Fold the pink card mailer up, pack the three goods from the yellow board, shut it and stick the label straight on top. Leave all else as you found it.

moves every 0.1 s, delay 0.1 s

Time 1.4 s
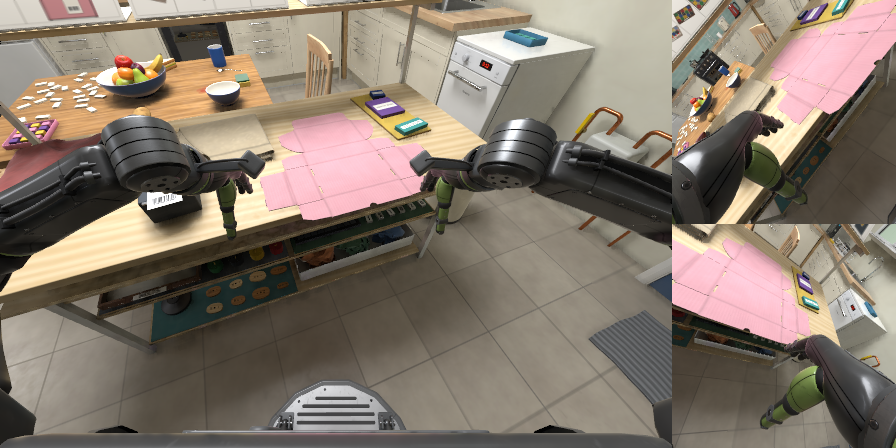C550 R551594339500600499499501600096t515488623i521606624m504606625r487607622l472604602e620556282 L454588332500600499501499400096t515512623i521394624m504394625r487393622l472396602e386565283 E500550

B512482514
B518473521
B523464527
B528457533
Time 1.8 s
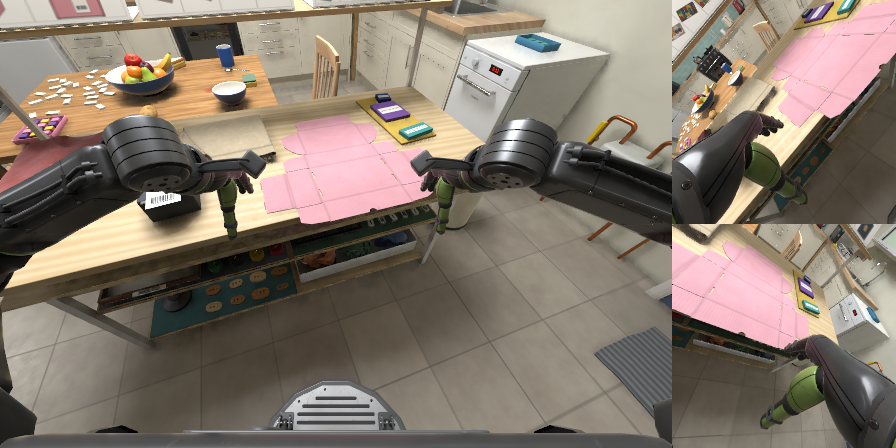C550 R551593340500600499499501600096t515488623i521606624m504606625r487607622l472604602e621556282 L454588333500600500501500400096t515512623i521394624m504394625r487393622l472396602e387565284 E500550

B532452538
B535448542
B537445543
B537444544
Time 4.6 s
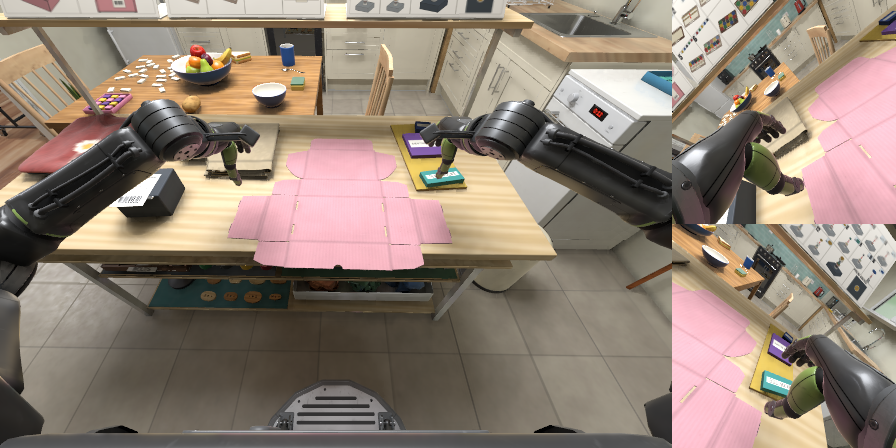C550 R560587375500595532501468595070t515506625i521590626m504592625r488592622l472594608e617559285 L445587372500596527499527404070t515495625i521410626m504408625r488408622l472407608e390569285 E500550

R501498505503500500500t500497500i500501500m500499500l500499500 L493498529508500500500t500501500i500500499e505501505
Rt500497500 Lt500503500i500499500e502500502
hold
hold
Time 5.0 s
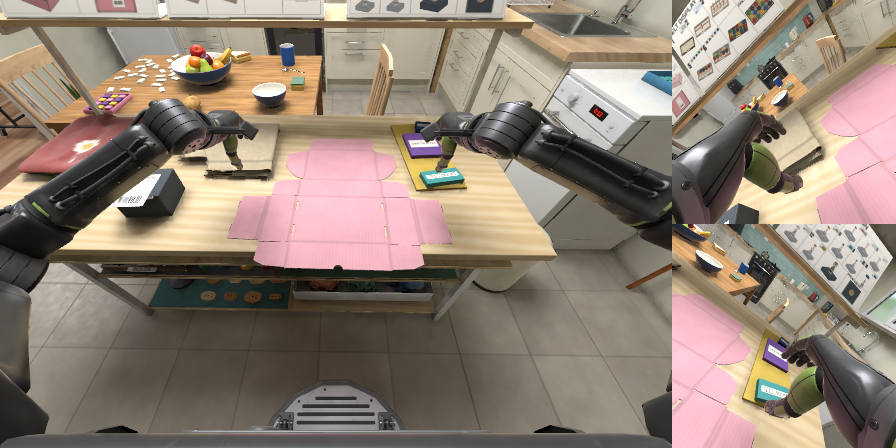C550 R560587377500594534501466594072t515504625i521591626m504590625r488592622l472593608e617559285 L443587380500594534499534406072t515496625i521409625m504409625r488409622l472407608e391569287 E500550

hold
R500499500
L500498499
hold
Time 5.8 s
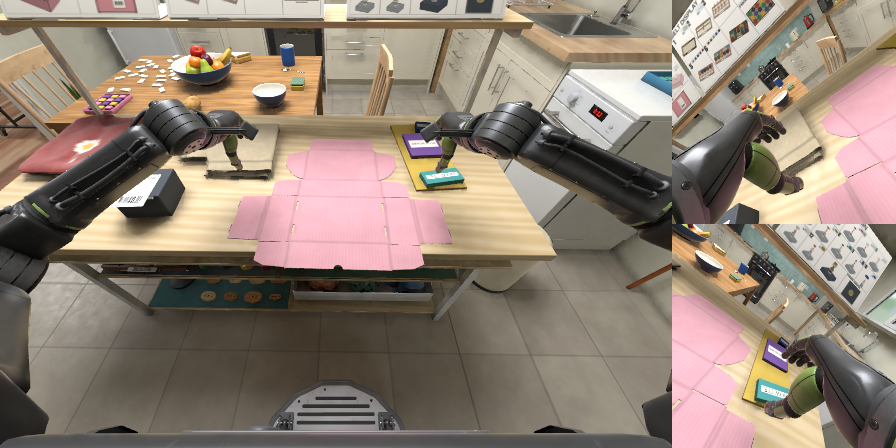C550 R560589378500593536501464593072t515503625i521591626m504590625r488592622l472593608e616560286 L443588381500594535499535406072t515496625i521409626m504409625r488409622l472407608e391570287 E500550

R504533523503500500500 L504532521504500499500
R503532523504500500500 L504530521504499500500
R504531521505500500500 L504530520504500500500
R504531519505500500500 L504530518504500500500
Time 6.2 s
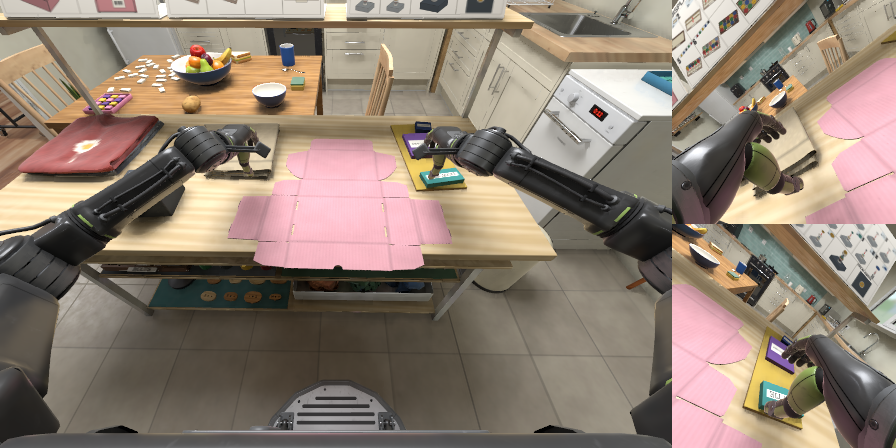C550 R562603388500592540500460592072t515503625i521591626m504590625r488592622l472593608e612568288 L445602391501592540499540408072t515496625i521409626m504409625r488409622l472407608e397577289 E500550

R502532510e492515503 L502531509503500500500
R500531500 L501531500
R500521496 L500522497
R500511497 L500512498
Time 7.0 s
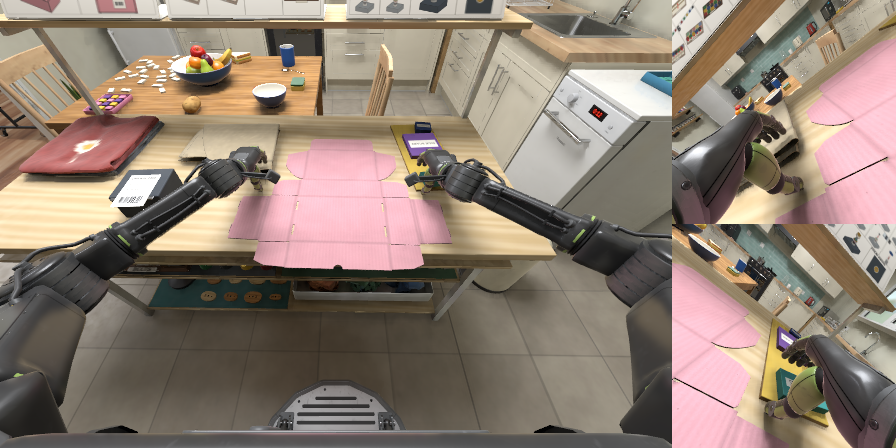C550 R562618391500591542500458591072t515504625i521591626m504590625r488592622l472593608e610575289 L445616394501590543499543410071t515495625i521409626m504409625r488409622l472407608e400585289 E500550

R500504500 Lt500502499
Lt500503499
R500504499t501498500 L499504499
R500502494t501498499 L499502494
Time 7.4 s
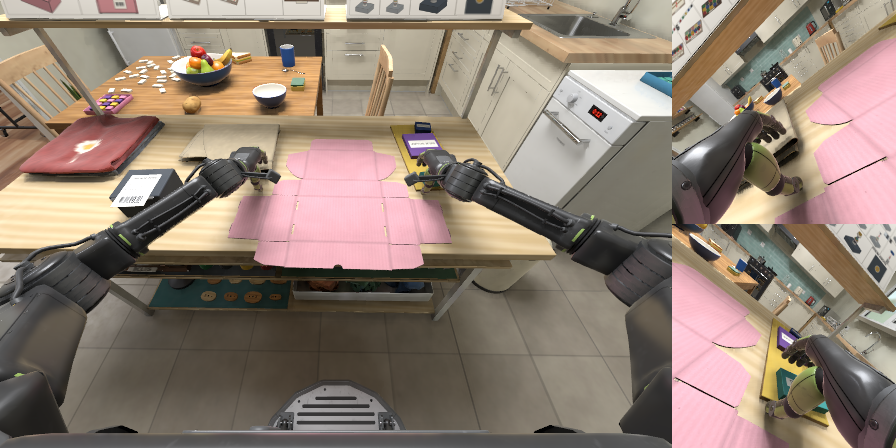C550 R562618391500591542500458591071t514504625i521591626m504590625r488592622l472593608e609575289 L445617394501591542499542409071t515496624i521409626m504409625r488409622l472407608e400585289 E500550

R500501488 L499500488t500503500e492498494
R500501483496500500500 L499500481496500500500t500505500
R500502480492500500500t501494500 L499501477491500501500t500506500
R500502478493500500500 L499501475t500506500
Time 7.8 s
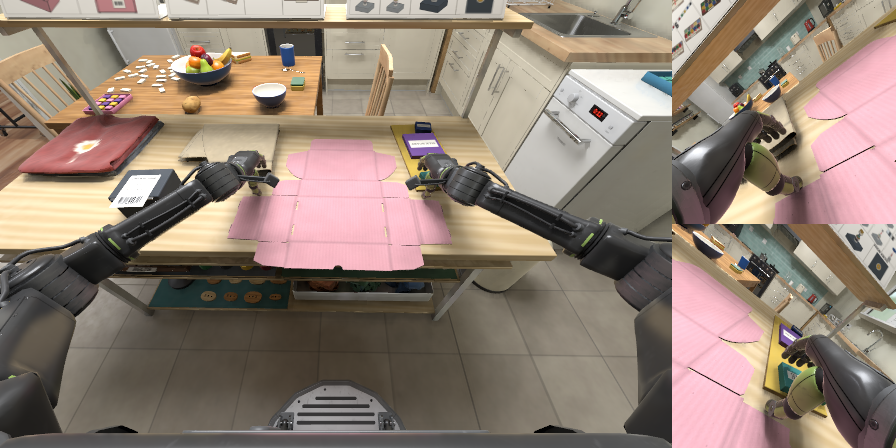C550 R562619384500593537501463593070t516505624i521591626m504590625r488592622l472593608e612573286 L445617386500593536499536407072t515496624i521409626m504409625r488409622l472407608e397583286 E500550

R500501478t500494500 L499500475498500500500
R500501477 L499500474
R500500478 L499500476
R500501486 L500500485
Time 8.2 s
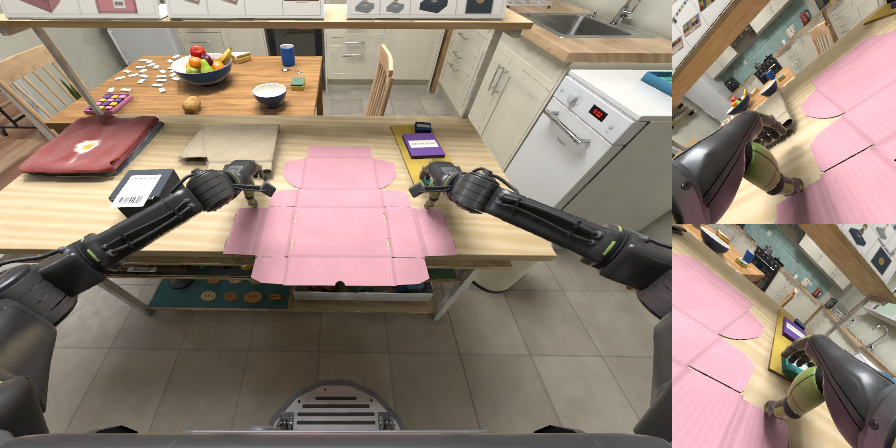C550 R562619375500594534501466594072t516503624i521591626m504590625r488592622l472593608e616573281 L445617376500594535499535406074t515498624i521409626m504409625r488409622l472407608e392583281 E500550

R500501494 L500500494
Rt499495500
Rt499495499 Lt501503500
Lt501502500
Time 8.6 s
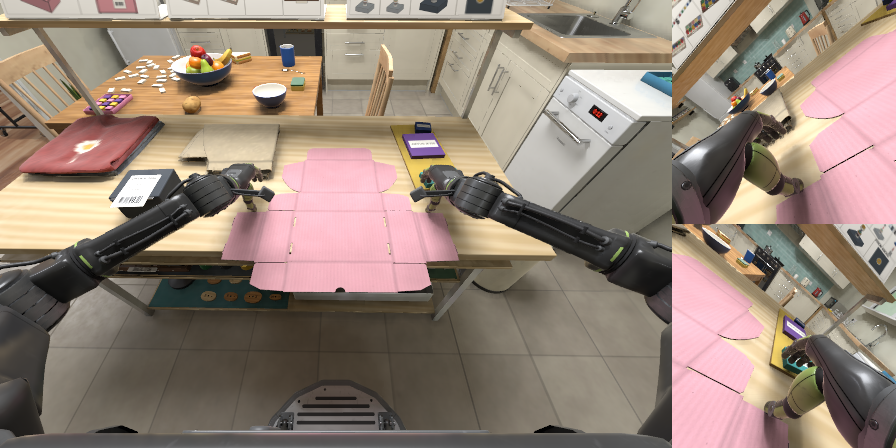C550 R562619374500594534501466594072t515503625i521591626m504590625r488592622l472593608e617573281 L445617375500594535499535406074t515498624i521409626m504409625r488409622l472407608e391583280 E500550

hold
hold
R500501497t499495500 L500500498
R500501495 L500500497
R500501494e502498499 L500500496t501502500
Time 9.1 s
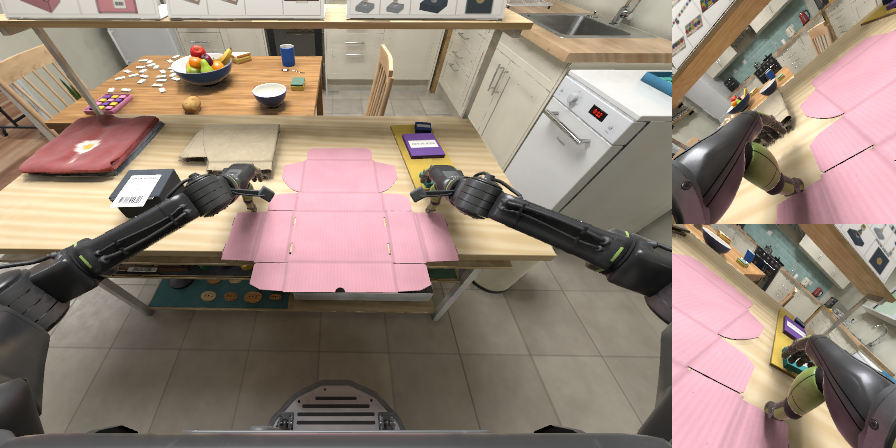C550 R562619374500594534501466594072t515503624i521591626m504590625r488592622l472593608e617573280 L445617374500594534499534406074t515498625i521409626m504409625r488409622l472407608e391583280 E500550

R500501494
L499500498
Rt500494499 Lt500502499
R501501498 L500500499
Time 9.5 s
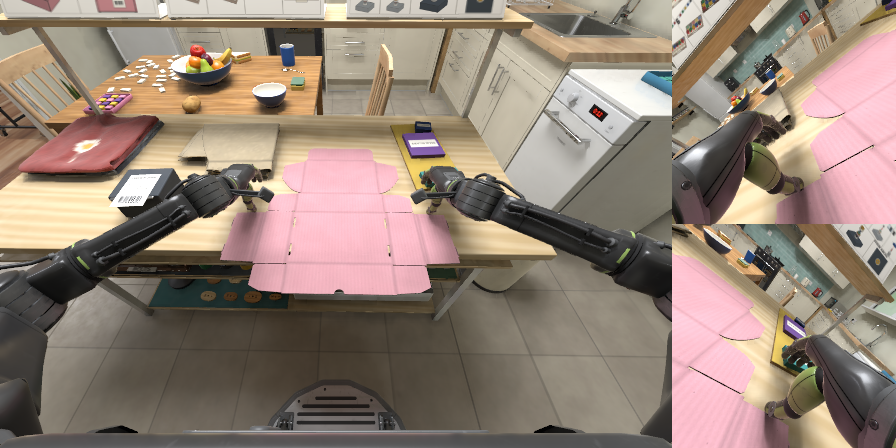C550 R562618372500594534501466594073t515503624i521591626m504590625r488592622l472593608e618572280 L445617374500594534499534406073t516497625i521409626m504409625r488409622l472407608e390583279 E500550

hold
hold
R500501499
R500497499t500503500i500496500m500495500r500495500l501495502 L500496500t499503500
R500484500t500505500 L500485501
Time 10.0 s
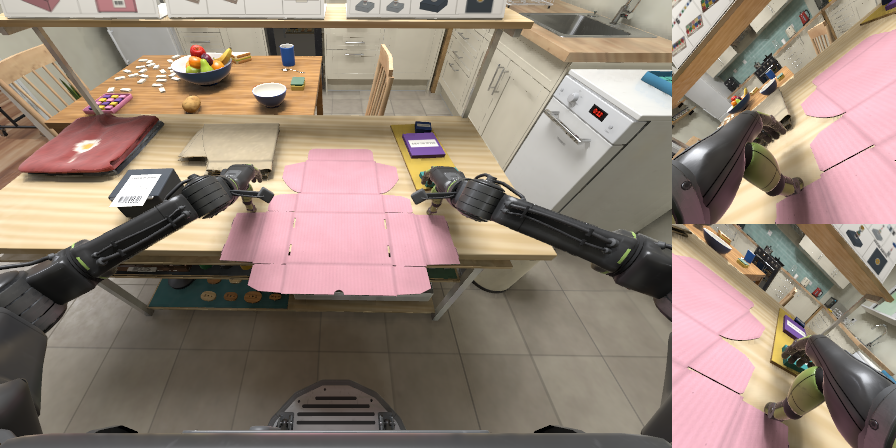C550 R562618372500594534501466594073t515502624i521590626m504589625r488590622l472592608e618572280 L445617374500594534499534406074t515498624i521409626m504409625r488409622l472407608e390583279 E500550

R500469502i500496500r500496500l500496501 L500474502t500501500
R500463502t500507501l500499500 L499469501t500498500e498484507
R501468501498501503500t500502500i500500499 L505473497500502502500
R504480501492501513500i500499500 L522485484500509508500
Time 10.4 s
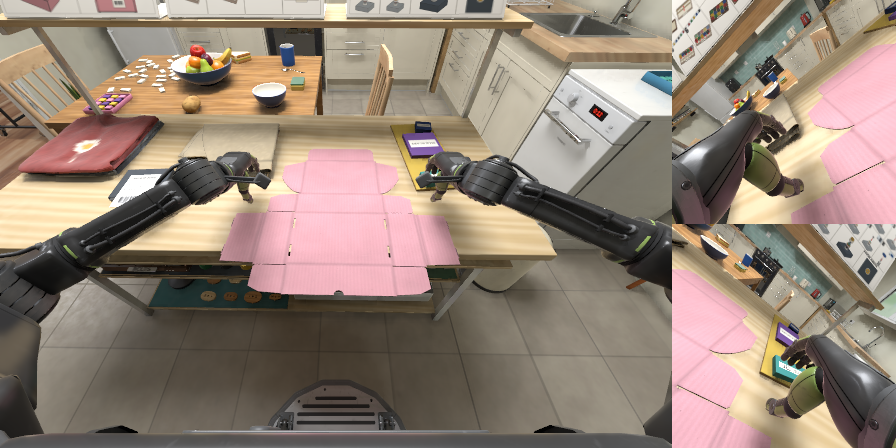C550 R562605373498594533502467594062t515509625i521586625m504586625r488587622l473588609e619567280 L446606374500594535498535406074t515498624i521409626m504409625r488409622l472407608e390578282 E500550

R506491500487501522500 L539497471501515514500
R508495500485502527500 L545501466502517517500
R508496499485502528500 L545502465502517518500
R507497499485502527500 L544502465501517518500
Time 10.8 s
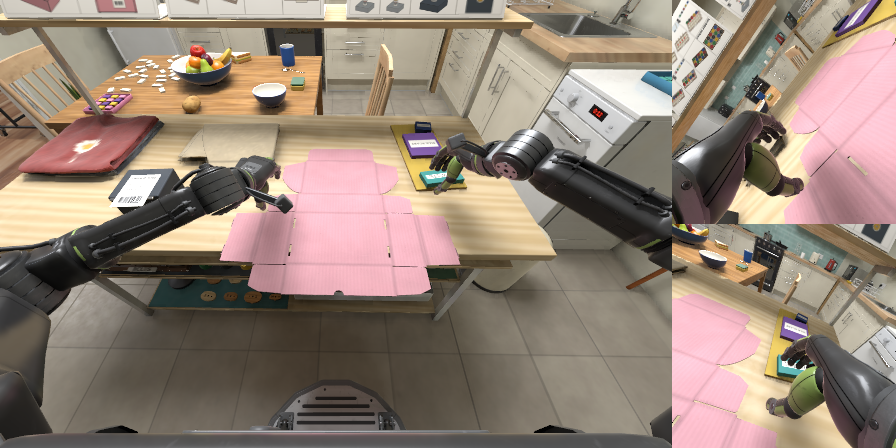C550 R564603373465593513512490599062t515508624i521585626m504586625r488587622l473588609e621564278 L463606361486592538468532411073t515498624i521409626m504409625r488409622l472407608e394579286 E500550

R507498499484502527500e501499499 L544502465501518517500e521499519
R506497499485502528500 L544502465501518517500e525498521
R505497499485502528500 L544503465501517517500e529500522
R505499498484502527500 L544503464501517517500e535500523
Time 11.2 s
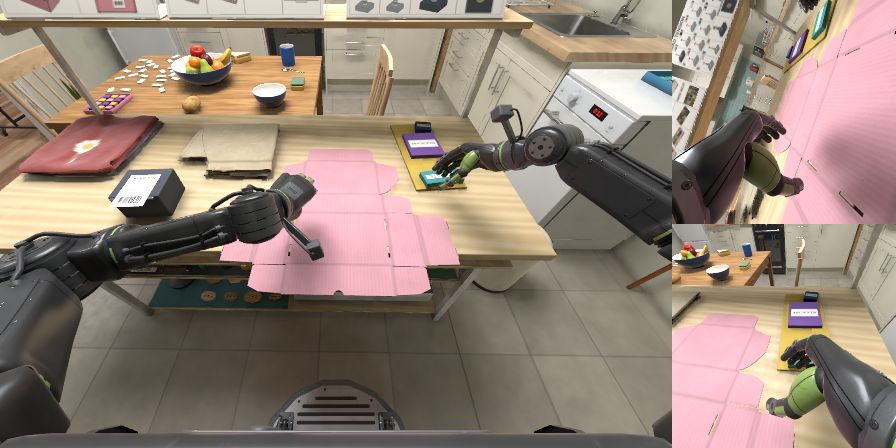C550 R566601372431572496514519597062t515508624i521585626m504586625r488587622l473588609e621565278 L482607347474586545439521424073t515498624i521409626m504409625r488409622l472407608e404579295 E500550

R503499500484504525500 L543503465501517517500e538498523
R496501505484510518500 L543502465501518517500
R490504509483516510500 L537507469501515515500
R487505511482518506500 L520523481500508509500
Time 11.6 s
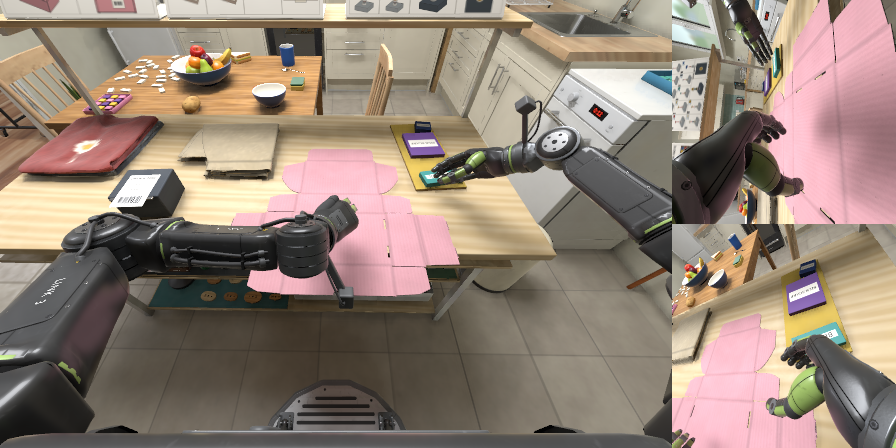C550 R564602374413548493518546587062t515508624i521585626m504586625r488587622l473588609e617568281 L499609333465577554419504442073t515498624i521409626m504409625r488409622l472407608e421579303 E500550

R487505511483518505500 L505533494
R487505512483518505500 L499525499
R488505512482519506500 L498513500
R488504511482519506500 L499508500
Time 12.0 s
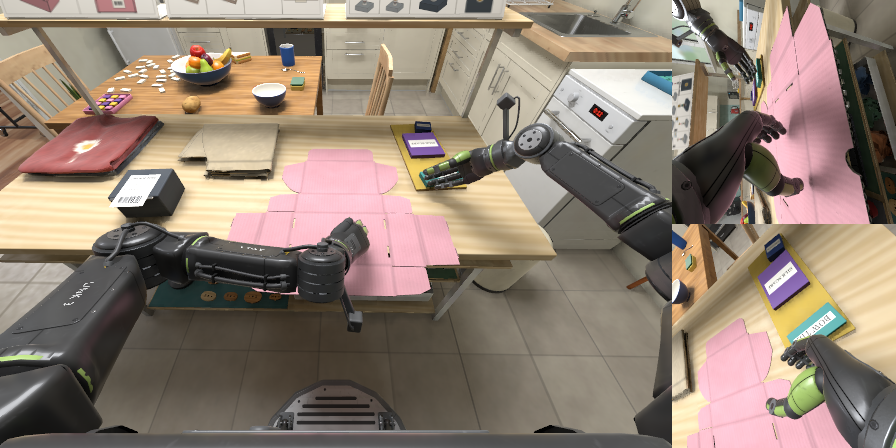C550 R559604380409541506535569564062t515508624i521585626m504586625r488587622l473588609e614567286 L501620332464576554418502443073t515498624i521409626m504409625r488409622l472407608e423584301 E500550

R489505510482518506500 L500507499503501499500
R488505511482518506500 L499505497510500500500i501500500
R487505511483518506500 L498505496517500500500e503508496
R487504512483518506500 L498504496520500499500t503500501
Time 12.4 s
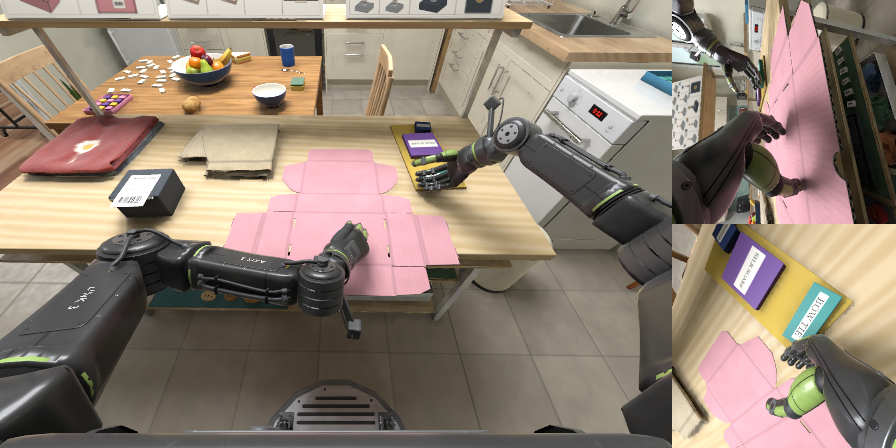C550 R554607386409536521541585533062t515508624i521585626m504586625r488587622l473588609e607566293 L501621332465568564417510444073t511497624i521409626m504409625r488409622l472407608e423587301 E500550

R489503510484516505500 L498503496521500499500
R493503505491509503500 L498504497521500499500t506499501
R496503500497503501500 L498504498519500499500t507499501
Rm499502500 L498503499511500499500t508499501
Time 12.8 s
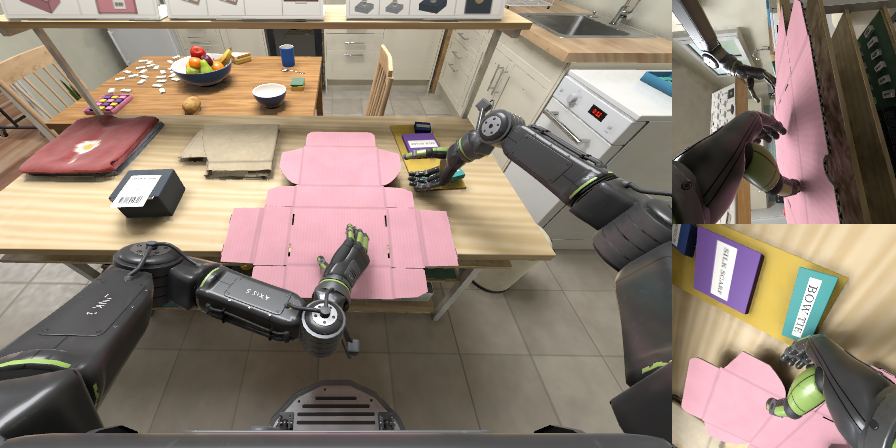C550 R552607389411535530540590514061t515508624i521585626m505584625r488587622l473588609e603565297 L501621331465546581418526450073t511497624i521409626m504409625r488409622l472407608e425592298 E500550

Lt509499501
hold
Rm499503500 Lt506499500i500501500m500501500
R494502499 Lt504492500i500504500m500503500
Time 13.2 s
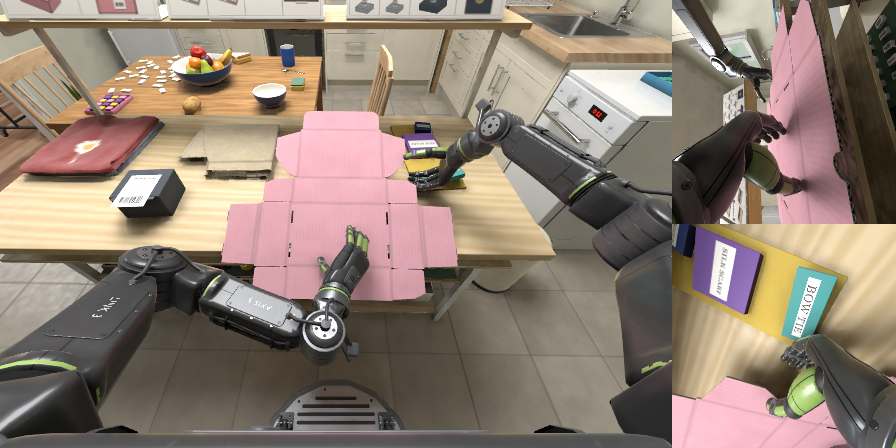C550 R552607389411536530541590513061t515508624i521585626m504584626r488587622l473588609e603565297 L501621331465544583417527450073t512498625i521409626m504409625r488409622l472407608e426593298 E500550

R478502499m499504499 Lt503485500i500508500m500504500
R462502499e489500508 Lt504484500
R455499500m500501500e486498510 Lt504502500i500497500m500499500r500501500l500501500
R459496499503499502500m501499500e489500508 Lt507509500i500493500m500497500r500501500l500501500e500498502
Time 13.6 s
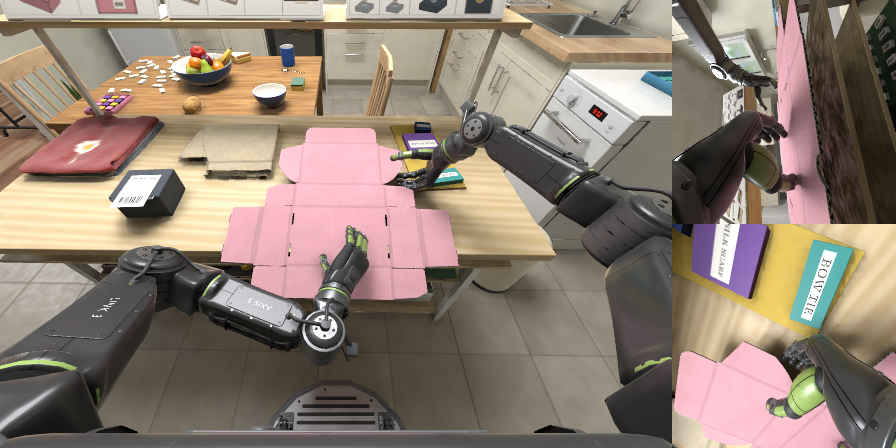C550 R539608389411535529540590513064t515508624i521586626m503588625r488587622l474589609e598564300 L501621331465544583417527450059t509488624i521415626m504413625r488409622l473408608e425593298 E500550

R470492494507499504500m501498500 Lt508512500r500499500l500499500
R486493494506499503500l498499501 Lt511507500m500498500r500499500l500500501
Rl497498501 Lt512501501
R498499498500500501500l496498501 Lt513500501l500501500
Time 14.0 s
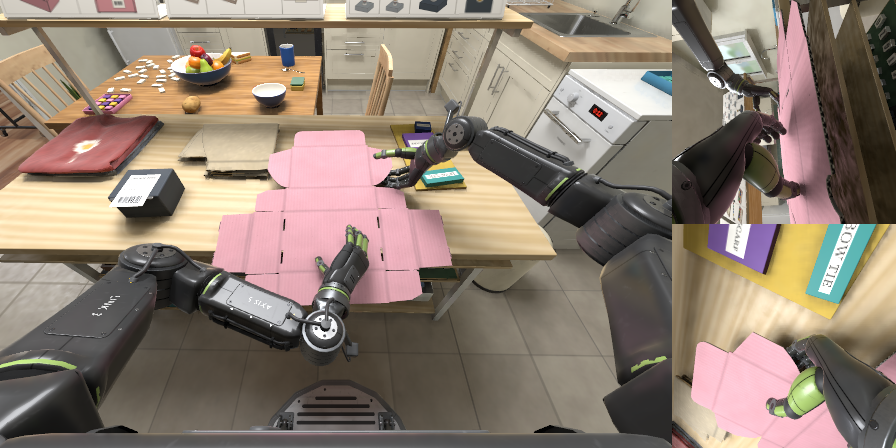C550 R532606388410531530537591520063t515508624i521585626m504586625r488587622l474589609e599565300 L501621331465544583417527450077t509501623i521409626m504409625r488408622l473409608e426592298 E500550

Lt513498501l500499499
R499499499500500500500l496499500 L499499499500500500500t514497501
Rl496500500 Lt514496501
Rl497499500 Lt514495501
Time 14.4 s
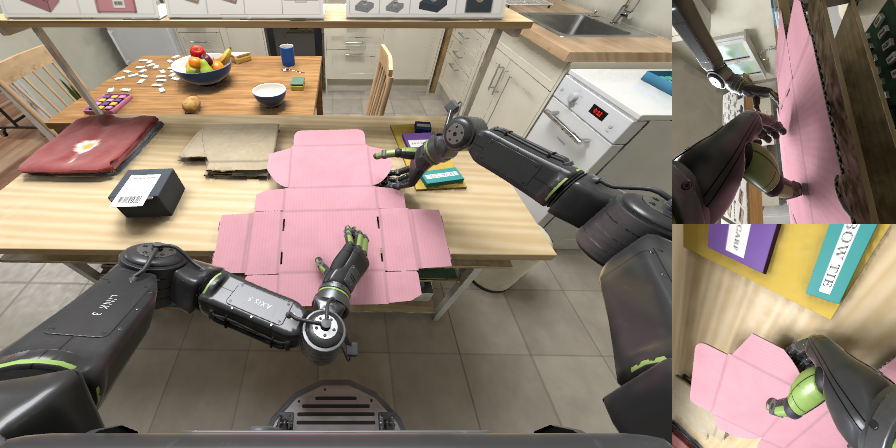C550 R532606388410531530537591520063t515508624i521585626m504586625r488587622l472588609e599565300 L501620331464543583417526450077t513502624i521409626m504409625r488408622l473411609e426591298 E500550

Lt513494501
Rl498499500 Lt513493501
Lt513492501
R501501500498501499500 L500503501500500497500
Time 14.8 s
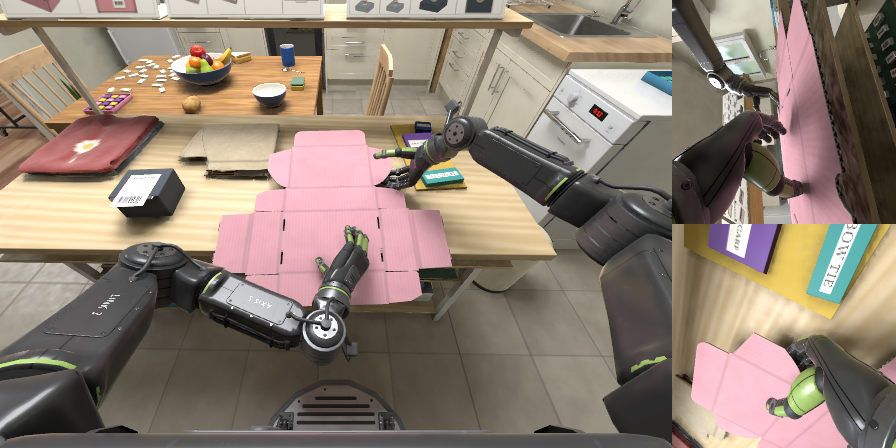C550 R532606388410531530537591520063t515508624i521585626m504586625r488587622l472588609e599565300 L501620331464543583417525450076t513501624i521409626m504409625r488408622l473411609e426591299 E500550

R503504501494502498500l498499500 L501506501500501496500t514491501
R503504501494502498500 L500507502500501496500t514490500
Rl499499500
R498497499504500502500l501501500 Lt515489500
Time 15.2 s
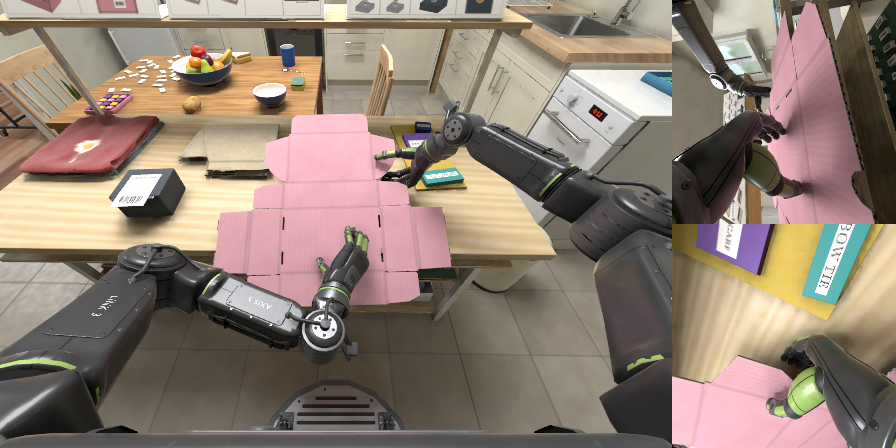C550 R533608389411535530540591513062t515508624i521585626m504586625r488587622l470586609e597564302 L501621331465544583417528451076t513500624i520409625m504409625r488408622l473411609e426592299 E500550

R492491495511498505500l502501500 L500504502t516489500
R492490494511498505500l502501500 Lt516489500
R495493497
R497499499501500501500 Lt515490501
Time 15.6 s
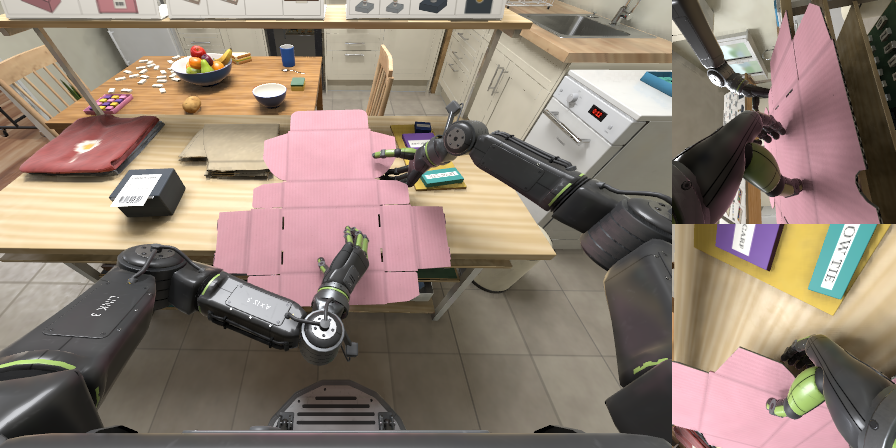C550 R530604388409526531534590525062t515508624i521585626m504586625r488587622l473588609e601566299 L501621331465544583418528451073t514498624i520410625m504409625r488408622l473411609e425592299 E500550

R497500500 Lt515490501i502500500
hold
R497498499501500501500l500501500 L500505503497500499500
R497495496505500503500 L500504505488500499500t515489500i503500500
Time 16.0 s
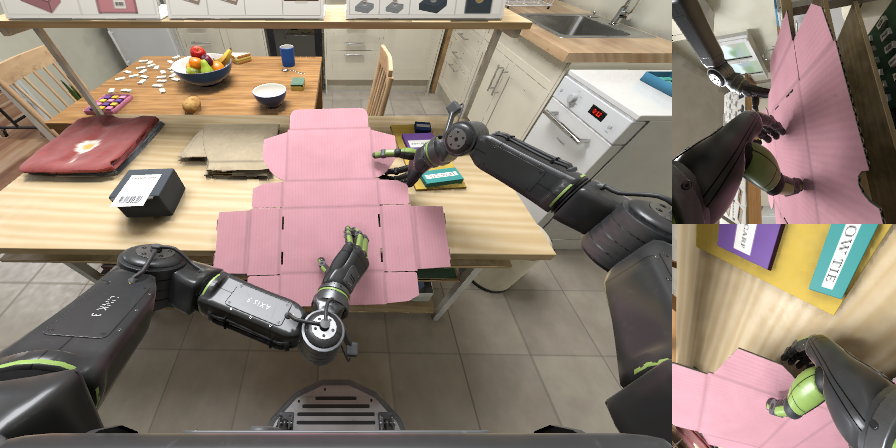C550 R530604388408525531534590526062t515508624i521585626m504586625r488587622l473588609e601566299 L501621331465545582418527450073t515498624i520410625m504409625r488408622l473411609e426592299 E500550

R497492493508499504500 L499504506479500499500
R497491492510499504500 L499504506475501499500e491486505
R498488490513497503500l500499500 L499506506474501500500e492484506
R498486483518490499500 L499507506473500500500e494485506
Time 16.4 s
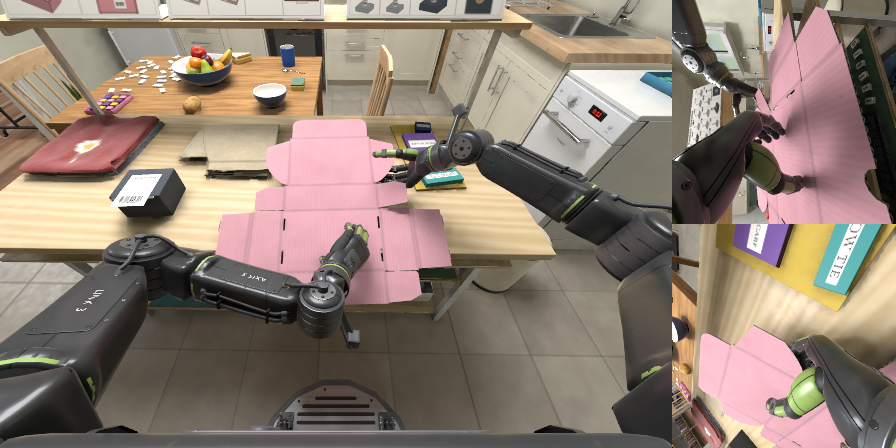C550 R529600384406516531528587541063t515508624i521586626m504586625r488587622l473588609e607568294 L502620332467569564417511445069t520494625i518411625m504409625r488408622l473411609e423586301 E500550

R498485477524483495500 L498509505475500501500t510494500i505498501
R497484475526481493500 L497511503484500501500t505497500i507497501
R497485474525482493500r500499500 Lt503501500i508496501
R497490474523487493500i500497499m499497500r500498500 Lt501502500i509495501
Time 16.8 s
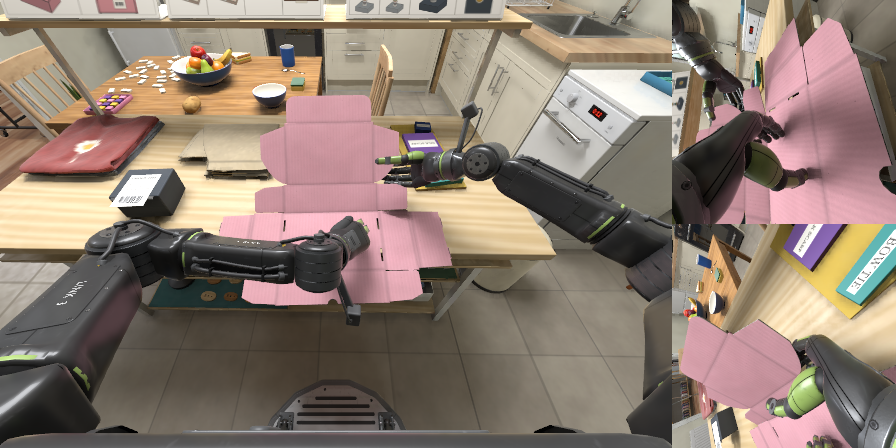C550 R528593373402516512519563575064t515508624i521587626m504587625r488588622l473588609e614571286 L502619333469581550417502444064t527490625i517412625m504409625r488408622l473410609e421582302 E500550

R497495474522491493500i500497500m499497501e515499482 Lt499504500i509495501
R496498474521493493500i500497500 Lt497505500i509494500
R496499475520494493500r500498500 Lt494507500
R496499475520494493500m500497500r500497500 Lt493507500i509493500
